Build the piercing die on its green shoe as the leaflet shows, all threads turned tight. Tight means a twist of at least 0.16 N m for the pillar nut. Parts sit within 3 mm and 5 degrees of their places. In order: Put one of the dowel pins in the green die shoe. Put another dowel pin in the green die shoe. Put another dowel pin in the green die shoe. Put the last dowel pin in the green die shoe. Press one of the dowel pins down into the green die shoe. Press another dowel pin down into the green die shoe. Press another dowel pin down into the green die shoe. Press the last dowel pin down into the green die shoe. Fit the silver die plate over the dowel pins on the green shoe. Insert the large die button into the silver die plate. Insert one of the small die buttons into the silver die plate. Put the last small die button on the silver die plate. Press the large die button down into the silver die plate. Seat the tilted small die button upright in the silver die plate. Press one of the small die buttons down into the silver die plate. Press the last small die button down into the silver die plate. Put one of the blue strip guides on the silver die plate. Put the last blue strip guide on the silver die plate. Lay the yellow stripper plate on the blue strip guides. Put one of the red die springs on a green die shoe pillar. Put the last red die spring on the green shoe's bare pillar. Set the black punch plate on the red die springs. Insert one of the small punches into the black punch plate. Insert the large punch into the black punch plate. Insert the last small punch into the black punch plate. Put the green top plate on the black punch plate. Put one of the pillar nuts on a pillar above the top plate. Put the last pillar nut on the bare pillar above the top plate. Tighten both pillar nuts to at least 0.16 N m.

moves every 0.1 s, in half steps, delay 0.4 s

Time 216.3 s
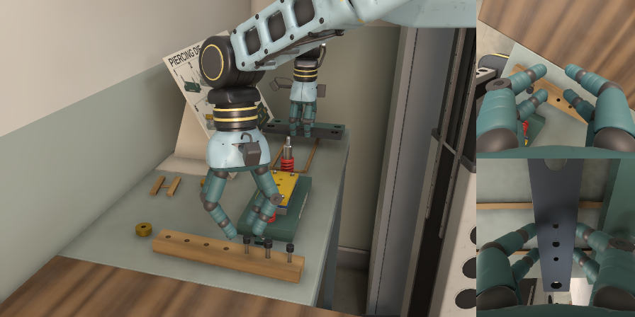C523 R535603532500600500529500596039t518473630i519528631m481528631r481473631e549507595 L496586386505598479403500477021t519519631i519482631m481482631r481518631e545494354

R440434339498546500500e394522365
R440440337498556500500e411522358
R440446337498564502500e428520353
R440448337498576502500e444518349
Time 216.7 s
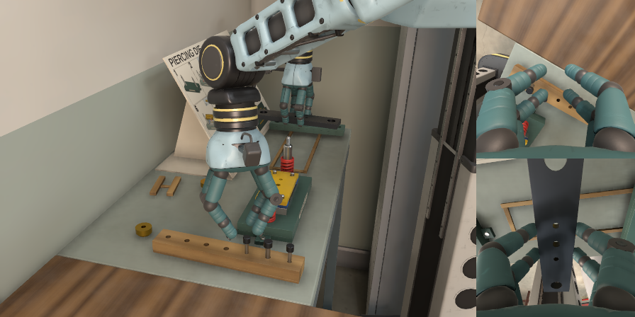C523 R528588510500600501540499591039t518473630i519528631m481528631r481473631e533508585 L496586385505598479403500477021t519519631i519482631m481482631r481518631e545494354

R442452335498588502500e462518346
R452456335498604502500e477514342
R469466339498618502500e494514345
R501496366498626502500
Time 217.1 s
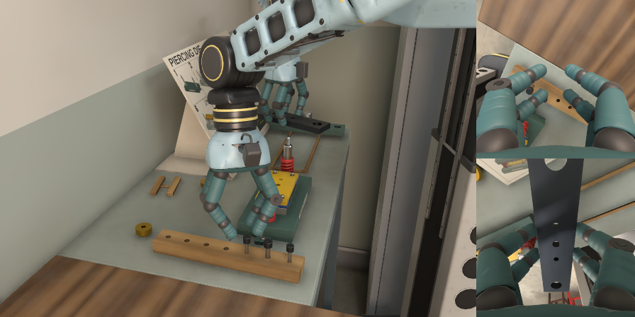C523 R517579484500600501567499574039t518473630i519528631m481528631r481473631e517512562 L496586385505598479403500477021t519519631i519482631m481482631r481518631e545494354

R529528398498622502500
R531558442498592502500
R523568476496556503500
R508552497 L503498504
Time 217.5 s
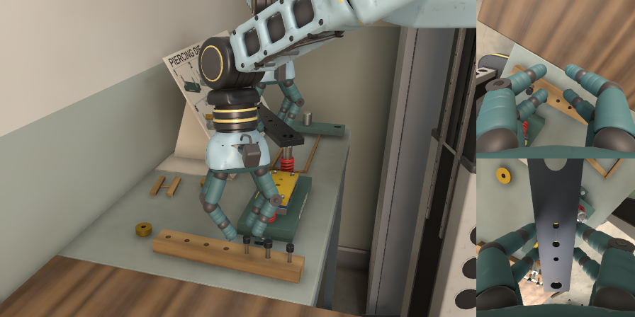C523 R509573456501600502597499523039t518473630i519528631m481528631r481473631e512515535 L496586385505598480403500477021t519519631i519482631m481482631r481518631e545494354

R503528504498508502500
R501508504
hold
Rt500525490i500463481m500463481r500539480
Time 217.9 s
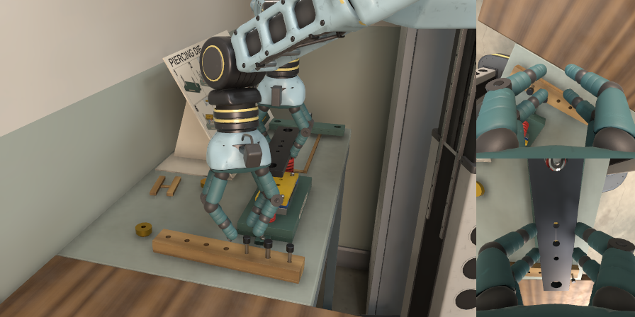C523 R514582445501600501596499473039t518473630i519528631m481528631r481473631e516521522 L496586385505598480403500477021t519519631i519482631m481482631r481518631e545494354

Rt500524491i500466484m500466484r500536482
R500496502501500506500t500522492i500468486m500468486r500534484
R502496502504500512500t500521493i500470487m500470487r500533485
R506496501505500519500t500520493i500471488m500471488r500532486
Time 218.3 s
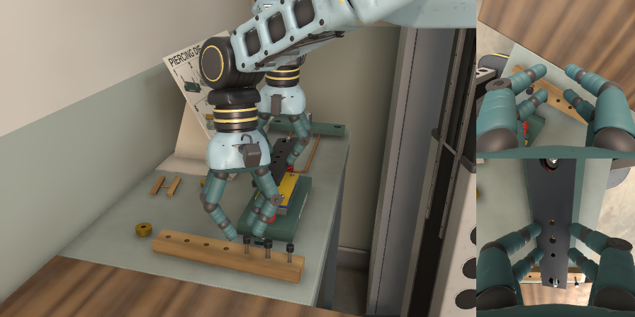C523 R514585446500600500596500472032t518475630i519523630m481523630r481475631e517523522 L496586385505598480403500477021t519519631i519482631m481482631r481518631e545494354

R506496501508500523500i500472489m500472489r500531487
R506498501506500523500t500519493i500473489m500473489r500530487
R506498501505500519500t500518494i500473490m500473490r500529488
R504500501502500514500i500474490m500474490r500528488
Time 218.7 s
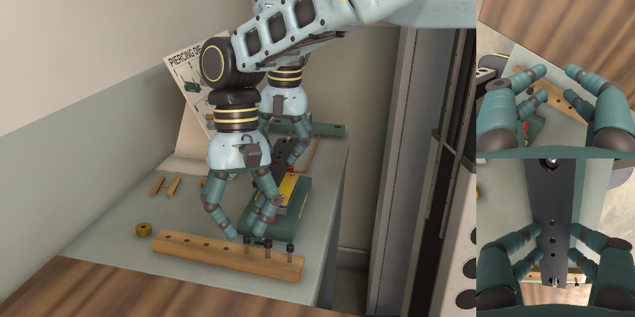C523 R514585445497600501596503472032t518475630i519523630m481523630r481475631e517523521 L496586385505598480403500477021t519519631i519482631m481482631r481518631e545494354

R504504501t500517495i500475491m500475491r500527489
R502508502501500504500
R502510502t500516495i500476491m500476491r500526490
R502510502t500515495i500477492m500477492r500524491
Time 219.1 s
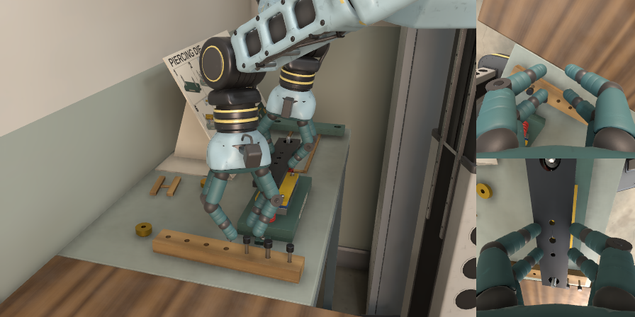C523 R514586445485599505595516472032t518475630i519524630m481524630r481475631e517522519 L496586385505598480403500477021t519519631i519482631m481482631r481518631e545494354

R502510502t500514496i500479493m500479493r500523492
R502510502t500513496i500480493m500480493r500522492
R502510502i500481494m500481494r500521493
R502508502t500512496r500520493
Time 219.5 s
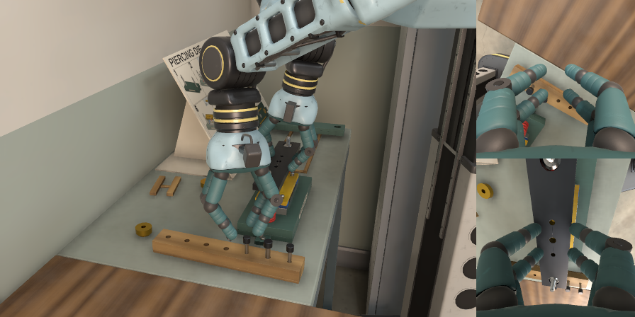C523 R515588445483598505594518472032t518475630i519524630m481524630r481475631e517523518 L496586385505598480403500477021t519519631i519482631m481482631r481518631e545494354

R502508502i500482494m500482494
Rt500512497i500482495
Rm500482495
hold
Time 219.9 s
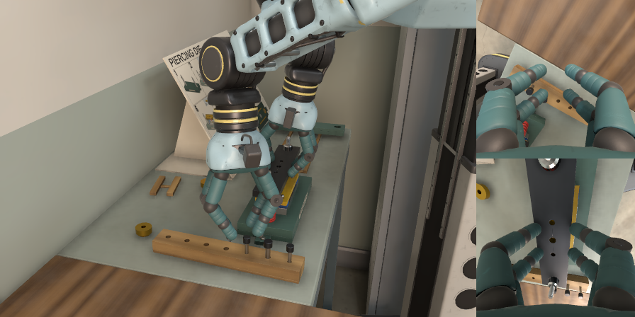C523 R515590445483598505594518472033t518475630i519524630m481524630r481475631e518523518 L496586385505598480403500477021t519519631i519482631m481482631r481518631e545494354

Rt500511497i500483495m500483495r500519494
Rt500510497i500484495m500484495r500517494
Ri500486496m500486496r500516495
R502494502t500509497r500515495
hold
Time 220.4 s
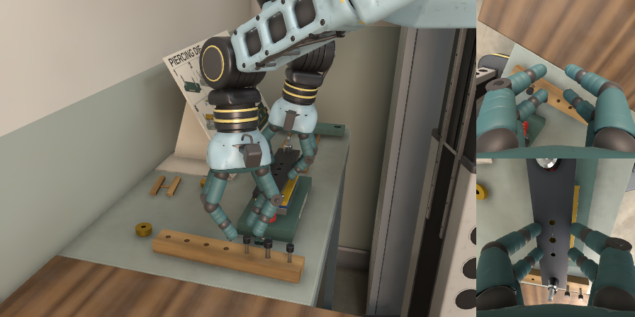C523 R515591445483598505594518472033t518475630i519524630m481524630r481475631e518524518 L496586385505598480403500477021t519519631i519482631m481482631r481518631e545494354

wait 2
R502500502t500508498i500488497m500488497r500513496
Rt500503499i500495499m500495499r500506499
Rt500499500i500501500m500501500r500499500
Rt500497500i500503500m500503500r500497500
Rt500495500i500505500m500505500r500495500
Rt500490500i500511500m500511500r500487500
Rt500492501r500487500
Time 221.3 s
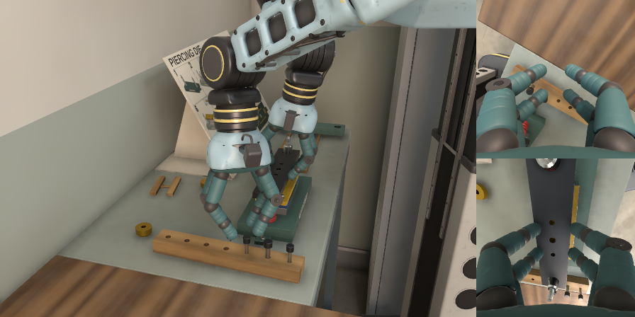C523 R515591445483598505594518472034t518475630i519524631m481524631r481475631e518524518 L496586385505598480403500477021t519519631i519482631m481482631r481518631e545494354

Rt500494501r500491500
Rr500498500
hold
hold
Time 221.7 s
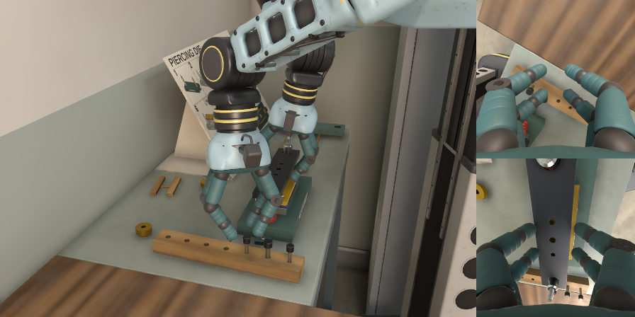C523 R515591445483598505594518472048t518467630i519532631m481532631r481467631e518524518 L496586385505598480403500477021t519519631i519482631m481482631r481518631e545494354

Rr500501500
hold
R502496502
R501492504
R501484504499500494500
R499478504496500486500
R498468502492500477500
R498462502491500469500
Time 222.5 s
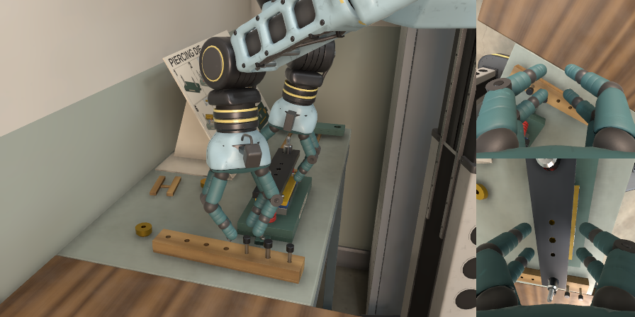C523 R515591445483598505594518472057t518463631i519536631m481536631r481463631e518524518 L496586385505598480403500477021t519519631i519482631m481482631r481518631e545494354

R500466502492500475500
R500480502496500485500
hold
hold
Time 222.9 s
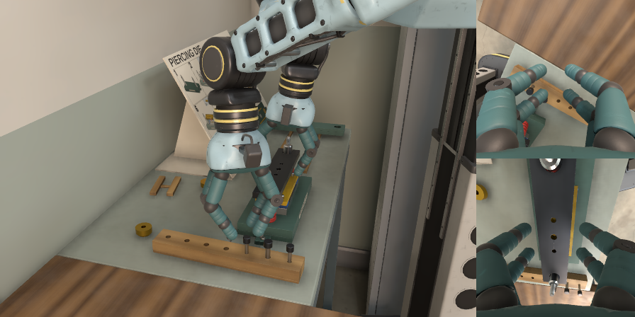C523 R514588445489599504595512472057t518463631i519536631m481536631r481463631e517523519 L496586385505598480403500477021t519519631i519482631m481482631r481518631e545494354

hold
hold
hold
R503500506
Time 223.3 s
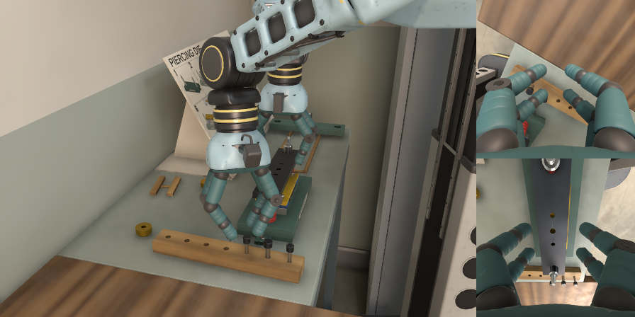C523 R514584445500600500596500472057t518463631i519536631m481536630r481463631e517523522 L496586385505598480403500477021t519519631i519482631m481482631r481518631e545494354

hold
hold
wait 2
R507500531 L511508531
R510500565 L517518556
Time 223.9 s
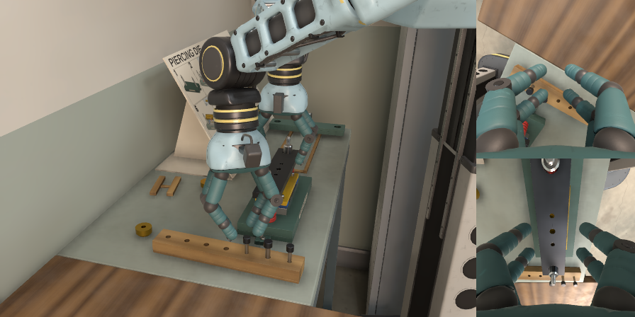C523 R515584446500600500596500472057t518463631i519536631m481536630r481463631e517523522 L496586385505598480403500477021t519519631i519482631m481482631r481518631e545494354

R517502607 L521530570
R521502632 L516534562
R523504648 L512526541
R526504654 L507514519
R526504656
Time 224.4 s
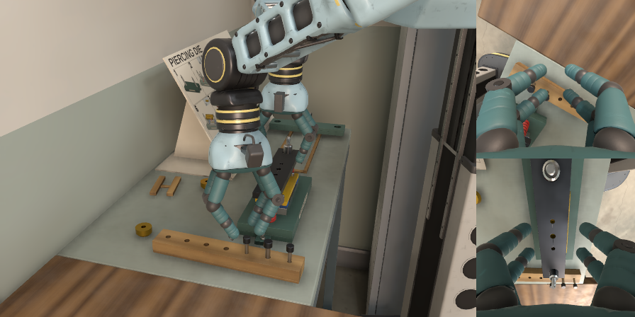C523 R515584449500600500596500472057t518463631i519536631m481536630r481463631e516523526 L497587388505598480403500477021t519519631i519482631m481482631r481518631e543495355

R528504655
R526502650
R524502638
R520502616
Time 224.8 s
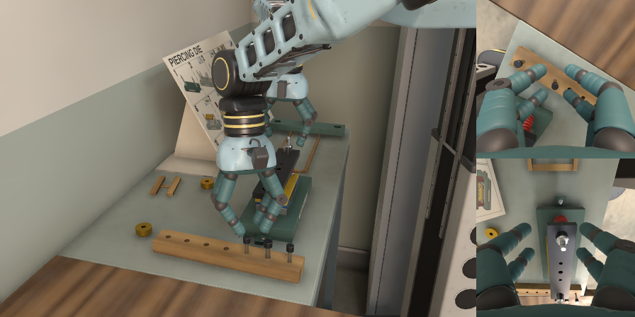C523 R518585472500600499596500472057t518463631i519536631m481536630r481463631e517523548 L499592396505598479403500477021t519519631i519482631m481482631r481518631e538498358

R516502589
R511502555
hold
hold
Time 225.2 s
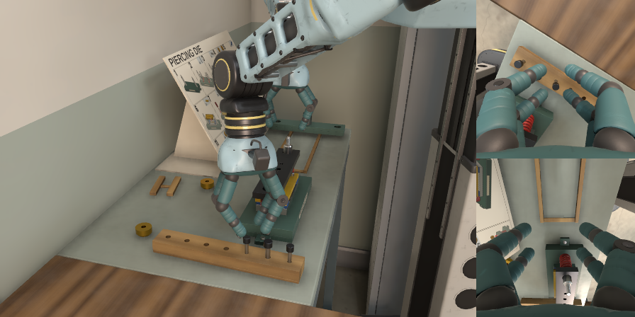C523 R522585496500600499596500472057t518463631i519536631m481536630r481463631e526519572 L499592396505598480403500477021t519519631i519482631m481482631r481518631e539498358

hold
hold
hold
L502516502
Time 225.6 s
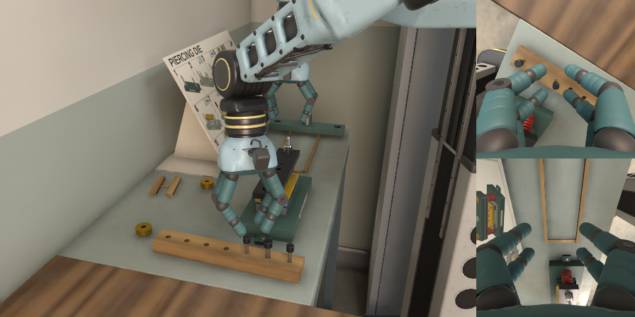C523 R524586508500600500596500472057t518463631i519536631m481536630r481463631e533515582 L499592397505598480403500477021t519519631i519482631m481482631r481518631e538498358

L502532502
L502544500
L502542500
L502530500
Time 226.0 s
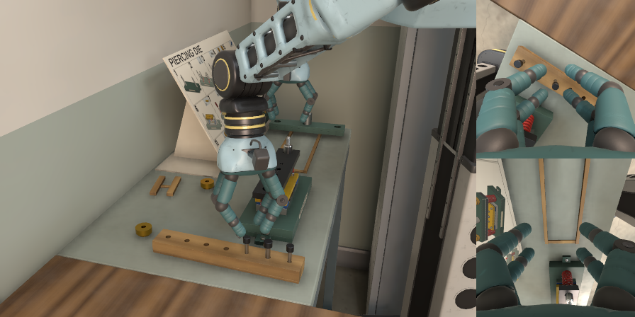C523 R524586508500600500596500472057t518463631i519536631m481536630r481463631e533515582 L499592396505598480403500477021t519519631i519482631m481482631r481518631e538498358

hold
hold
hold
hold
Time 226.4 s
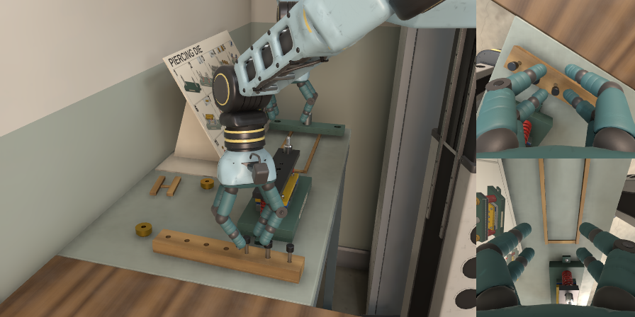C523 R524586508500600500596500472057t518463631i519536631m481536630r481463631e533515582 L499598396505598480403500477021t519519631i519482631m481482631r481518631e537500360

Lt500495500i500504500m500504500r500496500
hold
Lt500495500i500505500m500504500r500495500
Lt500496500i500505500m500504500r500496500
Lt500498499i500502499m500502499r500498499
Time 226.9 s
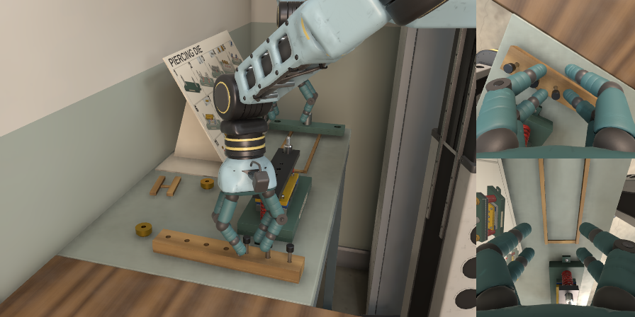C523 R524586508500600500596500472057t518463631i519536631m481536630r481463631e533515582 L499600396505598480403500477021t519519631i519482631m481482631r481518631e536501360

Lt500495498i500507497m500507497r500493497
Li500507497m500508497r500492497
hold
hold
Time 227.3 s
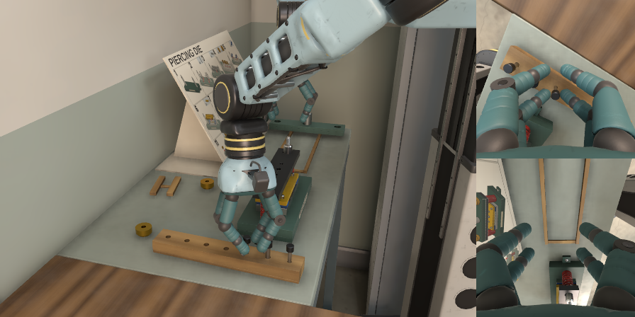C523 R524586508500600500596500472057t518463631i519536631m481536630r481463631e533515582 L499600396505598480403500477010t519513631i519487631m481486631r481513631e536501360

Li500501500
hold
hold
L502492502
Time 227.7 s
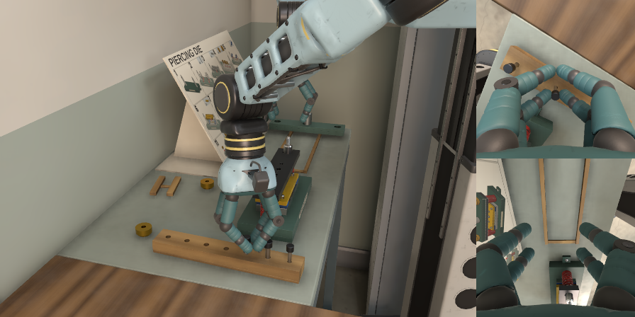C523 R524586508500600500596500472057t518463631i519536631m481536630r481463631e533515582 L499600396505598480403500477000t519508629i519493628m481488630r481512630e536501360

L502480502
L501456504
L499428508502504500500e514468486
L495408533502514500500
L487398575500530500500
L492404617500542500500
L507418647498550500500
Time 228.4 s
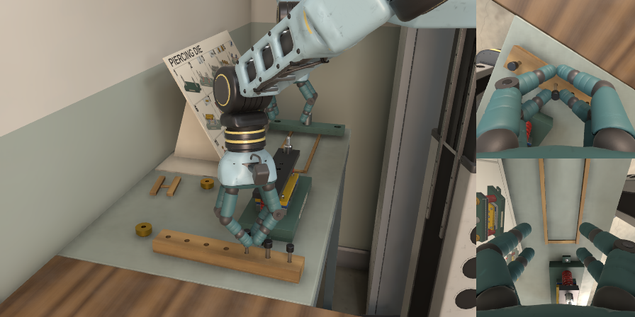C523 R524586508500600500596500472057t518463631i519536631m481536630r481463631e533515582 L499596397505598480403500477000t519508629i519493629m481488630r481512630e537500360

L536442654500552500500e420486569
L567466645500552500500
L579494617500546498500
L569520580502534498500
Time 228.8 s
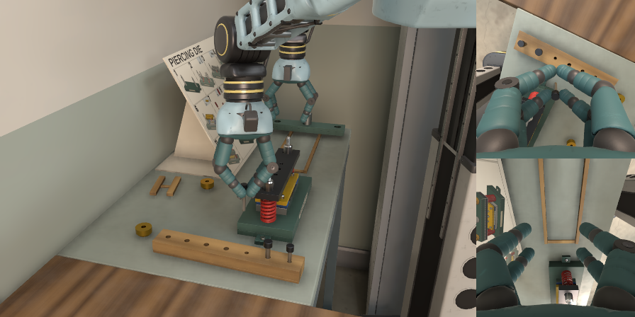C523 R524586508500600500596500472057t518463631i519536631m481536630r481463631e533515582 L497580409501598480400500493000t519508629i519493629m481488630r481512630e535495360

L548530545502522500500
L525524520
L511512506502504500500
hold
